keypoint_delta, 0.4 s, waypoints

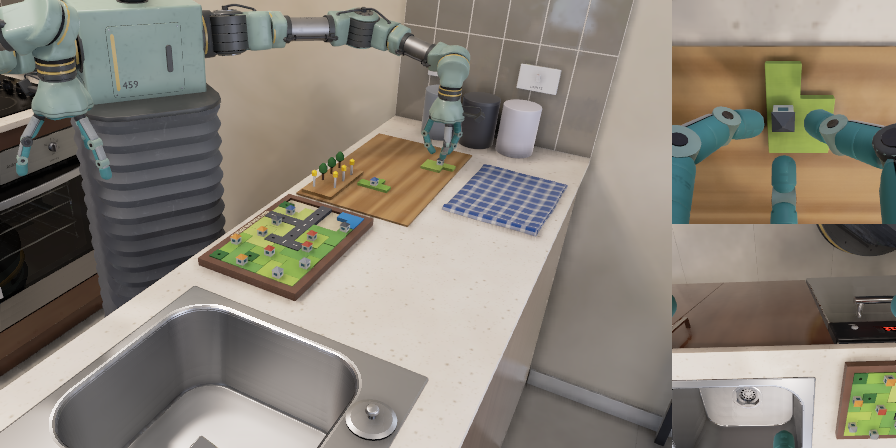R -445 460 999, 0 100 0, 87 0 50, 142, tips 0 -82 147, 71 41 147, -71 41 147. L 319 640 1554, 0 100 0, 3 0 -100, 32, tips 0 24 146, 20 -12 147, -21 -12 147. Base. Camera 694, 2 49 87, 100 -5 0

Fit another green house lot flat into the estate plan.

R500500500 L501515500501499505501500496t500500500i500500500m500500500 B500500500
